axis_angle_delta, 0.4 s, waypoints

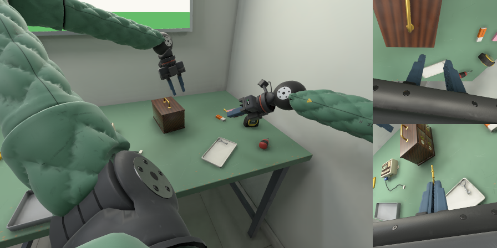R 511 511 168, -35 73 -59, 88 3 -48, 2. L 398 755 199, 20 -28 -94, 97 -9 24, 35. Camera 98 89 494, 38 74 -55, 89 -46 0

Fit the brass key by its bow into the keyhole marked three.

right position: -0.8 -0.8 -1.8; rotation: 0.15 -0.47 0.87 12.7; gripper: 0.0
left position: -3.5 6.3 -1.6; rotation: 0.06 0.95 0.31 13.1
